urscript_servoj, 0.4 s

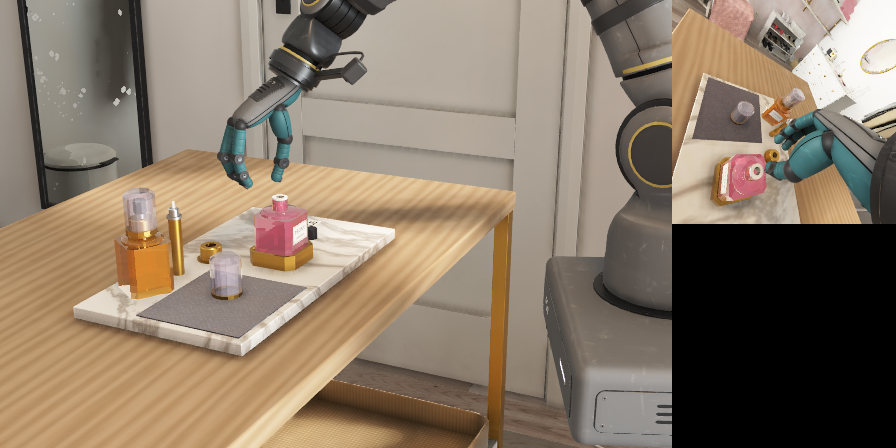R joints 34 21 6 98 40 48 -81, 508 -132 947, -1 1 -100, 88 48 -1, 26, tips 13 20 105, 20 58 106, 5 60 105. Torso joints 503. Camera 304 1022 1298, 9 -94 -33, -100 -9 -2
servoj([0.5877, 0.3726, 0.1102, 1.7069, 0.6982, 0.8298, -1.4080])
rq_move(172)
set_thumb([0.013, 0.020, 0.105])
set_index([0.020, 0.058, 0.106])
set_middle([0.005, 0.060, 0.105])
set_torso([0.503])

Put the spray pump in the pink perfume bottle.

servoj([0.3353, 0.5108, 0.0361, 1.4506, 0.5277, 0.7032, -0.9311])
rq_move(173)
set_index([0.020, 0.058, 0.105])
set_middle([0.005, 0.058, 0.105])
